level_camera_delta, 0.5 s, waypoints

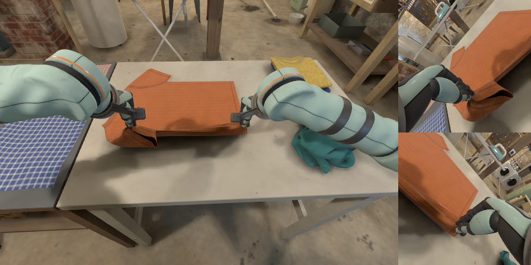R 131 382 344, 0 100 -1, -5 1 100, 0, tips 14 35 106, 18 46 107, 4 33 101. L -158 331 295, 0 100 -1, 5 -1 -100, 0, tips 11 -38 104, 18 -39 105, 3 -42 106. Base. Head -3 35. Camera 441, 1 78 63, 100 -1 0

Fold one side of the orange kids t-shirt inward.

R499496515496500500500t505542474i496469483m500495496 L498487538496500500500t507463475i496524485m502515490 B500500500
